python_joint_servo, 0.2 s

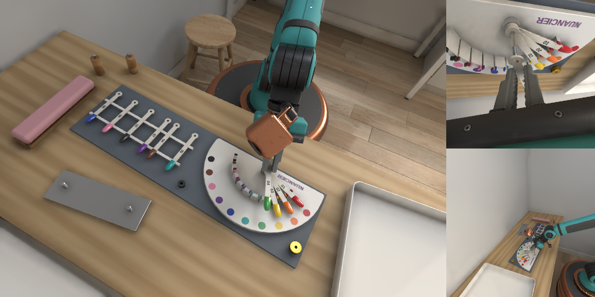R joints 3 -13 129 8 30 -12, 611 -13 88, 57 4 -82, -7 100 0, 11. Camera 959 -97 653, -55 -5 -84, -20 98 7
arm.servo_j([0.051, -0.231, 2.250, 0.135, 0.522, -0.218])
arm.gripper.move(0.011)

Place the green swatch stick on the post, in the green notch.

arm.servo_j([0.050, -0.226, 2.260, 0.138, 0.505, -0.220])
arm.gripper.move(0.007)
